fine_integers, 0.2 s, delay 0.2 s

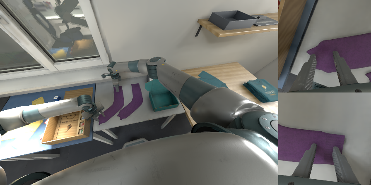R 685 45 23, 0 7 -100, 100 -8 -1, 40. L 437 211 24, 0 0 -100, 48 -87 0, 41. Base. Head -15 56. Camera 125 -17 747, 54 -15 -83, -26 -97 0
68524,4489,2349,-22734,-20943,-685,3969,43697,21126,2351,30393,7863,-88,4106,0,0,0,-2642,9785

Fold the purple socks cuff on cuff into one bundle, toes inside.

68439,4492,1525,-22748,-20940,-714,3969,43750,21017,1522,30394,7845,-62,4107,-3,7,-1,-2646,9780
